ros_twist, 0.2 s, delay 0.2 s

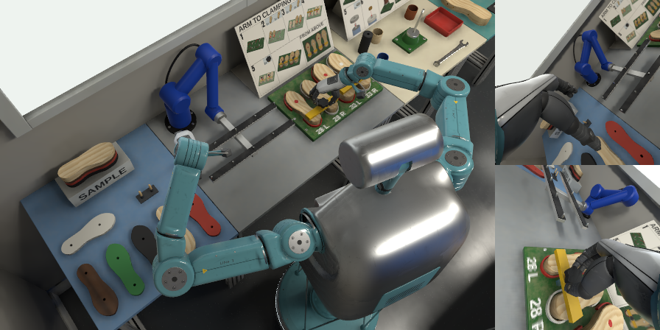R 563 -165 91, 0 0 -100, 53 85 0, 33, tips 15 22 124, 21 70 125, 4 70 125. L 399 389 331, 0 0 -100, -100 0 0, 96, tips 15 12 123, 21 -106 124, 4 -106 125. Base. Camera -197 484 1345, 44 -20 -88, -41 -91 0

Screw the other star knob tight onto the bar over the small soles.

right_twist: {linear: {x: 0.001, y: 0.002, z: -0.001}, angular: {x: 0.03, y: -0.01, z: -1.19}}
right_gripper: {position: 0.018}
right_thumb: {thumb_x: 0.000, thumb_y: 0.000, thumb_z: 0.000}
right_index: {index_x: 0.000, index_y: 0.000, index_z: 0.000}
right_middle: {middle_x: 0.000, middle_y: 0.000, middle_z: 0.000}
left_twist: {linear: {x: 0.000, y: 0.000, z: 0.000}, angular: {x: 0.00, y: 0.00, z: 0.00}}
left_gripper: {position: 0.096}
left_thumb: {thumb_x: 0.000, thumb_y: 0.000, thumb_z: 0.000}
left_index: {index_x: 0.000, index_y: 0.000, index_z: 0.000}
left_middle: {middle_x: 0.000, middle_y: 0.000, middle_z: 0.000}
cmd_vel: {linear: {x: 0.000, y: 0.000}, angular: {z: 0.00}}
